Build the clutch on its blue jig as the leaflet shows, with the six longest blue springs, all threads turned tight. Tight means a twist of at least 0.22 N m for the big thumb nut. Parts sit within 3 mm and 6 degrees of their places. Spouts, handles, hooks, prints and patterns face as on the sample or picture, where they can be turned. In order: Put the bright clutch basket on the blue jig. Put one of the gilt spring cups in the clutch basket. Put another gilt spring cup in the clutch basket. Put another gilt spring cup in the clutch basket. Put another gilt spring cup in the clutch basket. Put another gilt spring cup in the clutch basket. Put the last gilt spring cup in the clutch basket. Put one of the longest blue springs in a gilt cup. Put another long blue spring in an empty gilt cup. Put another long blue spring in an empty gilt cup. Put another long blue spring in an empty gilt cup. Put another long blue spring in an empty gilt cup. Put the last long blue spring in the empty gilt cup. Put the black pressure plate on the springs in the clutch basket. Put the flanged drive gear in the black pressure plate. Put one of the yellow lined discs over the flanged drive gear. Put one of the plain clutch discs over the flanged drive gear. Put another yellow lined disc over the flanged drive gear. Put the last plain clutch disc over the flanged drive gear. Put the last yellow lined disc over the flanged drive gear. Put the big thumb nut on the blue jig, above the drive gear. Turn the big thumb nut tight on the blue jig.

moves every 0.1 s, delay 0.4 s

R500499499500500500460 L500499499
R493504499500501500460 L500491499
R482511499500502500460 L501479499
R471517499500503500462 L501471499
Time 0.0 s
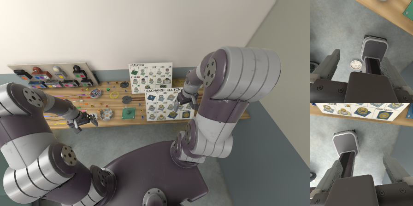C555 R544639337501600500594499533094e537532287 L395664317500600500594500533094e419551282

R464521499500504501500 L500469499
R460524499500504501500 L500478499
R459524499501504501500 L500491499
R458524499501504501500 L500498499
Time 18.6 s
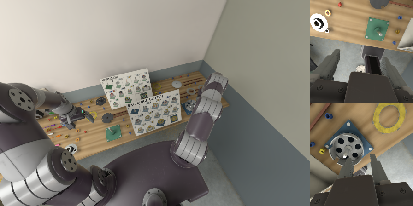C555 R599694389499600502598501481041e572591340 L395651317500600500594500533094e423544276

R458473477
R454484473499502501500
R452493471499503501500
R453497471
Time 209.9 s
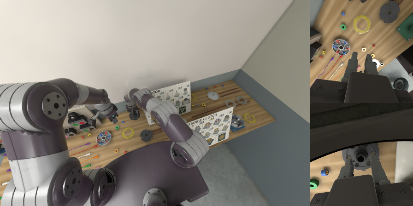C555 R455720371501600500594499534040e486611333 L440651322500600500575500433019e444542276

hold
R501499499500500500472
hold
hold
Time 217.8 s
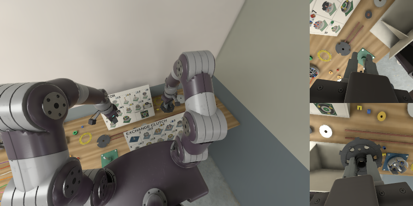C555 R524662357500600501581500558025e529550314 L439651322500600499575500433019e443542276

R551490507500497499500
R554496503501497499500
R553498495500497499500
R552498488500498499500
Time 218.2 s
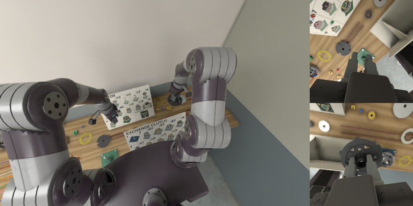C555 R540645360499600500578501562025e537542306 L439651322500600500575500433019e443542276

R550499481501498499500
R547500474501497499500
R543504470500497498500
R540511469499497498500
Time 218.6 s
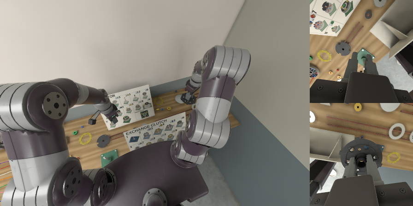C555 R560645359499600500576501565025e543543306 L439651322500600499575500433019e443542276

R534525473
R525537480500498499500
R516545487500497499500
R508549493500497499500
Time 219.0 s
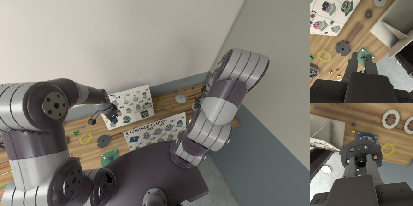C555 R581646349499600501573500568025e551543303 L439651322500600499575500433019e443542276

R503552497500497499500
R500553498500497499500
R499552499501497499500
R499550499501497499500
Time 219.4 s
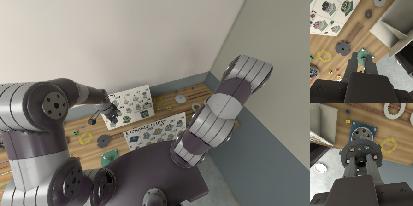C555 R590664341500600500570500571025e561550306 L439651322500600500575500433019e443542276

R500544499
R500537499500498500500
R499520499
R499505498
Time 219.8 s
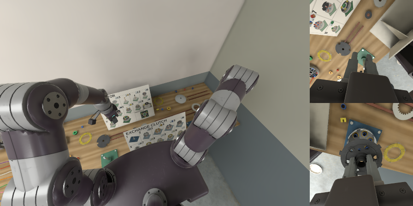C555 R591688341500600500567500574025e570564316 L439651322500600500575500433019e443542276

hold
hold
R499498499
hold
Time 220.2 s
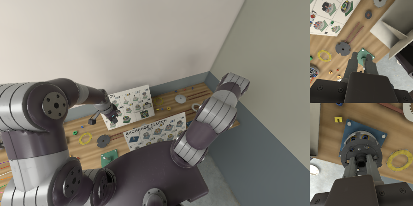C555 R591701341500600500565500576025e574577321 L439651322500600499575500433019e442542276

hold
R499498499
hold
hold
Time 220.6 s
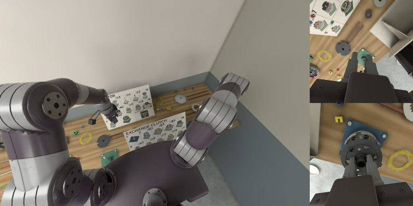C555 R591701341500600500565500576025e575577322 L439651322500600499575500433019e443542276

hold
R500503499500501499500
R499509500
R499511500
R500509499500500499500
R500504498
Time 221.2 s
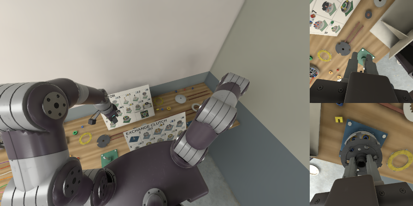C555 R591701341500600500565500576025e575578322 L439651322500600499575500433019e443542276

hold
hold
R499498499
hold
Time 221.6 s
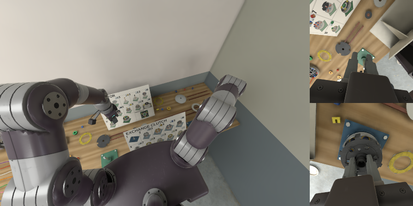C555 R590706341501600500566500575025e575581323 L439651322500600499575500433019e443542276

R499500499
R499502499
R500503499500500501500
R500503499
R500503499
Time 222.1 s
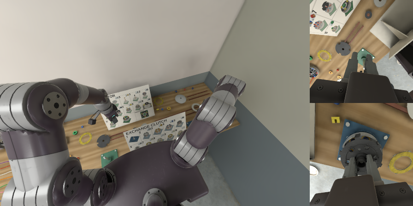C555 R590707341501600500566499575025e575582324 L439651322500600499575500433019e443542276

R499503499
R499503499
R499503499
R500503499
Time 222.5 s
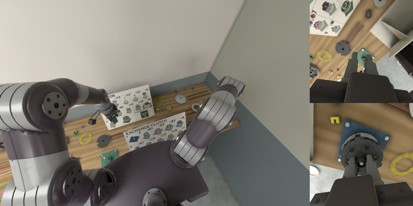C555 R590709341500600499566500575025e576584324 L439651322500600499575500433019e443542276

R500503499
R499503499
R499503499
R499503499
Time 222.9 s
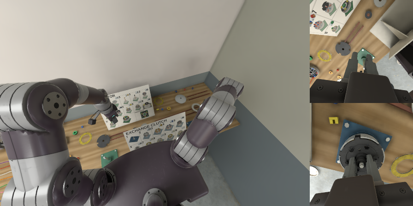C555 R590711341500600499566500575025e576585324 L439651322500600499575500433019e443542276

R500503499
R500503499
R499503499
R499502499
